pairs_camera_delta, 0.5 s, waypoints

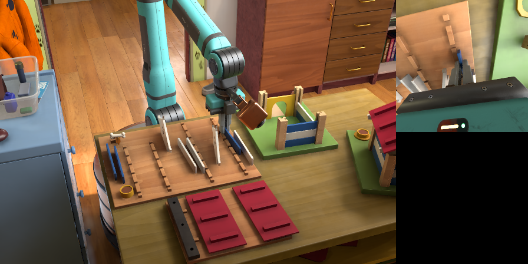R 83 -11 1453, 1 83 56, 94 -20 28, 5. Camera 839, -1 -83 -56

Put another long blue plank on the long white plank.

position x=+0 y=-16 z=-10 rotation rx=-0.3 ry=+0.3 rz=+0.3 grip=-5
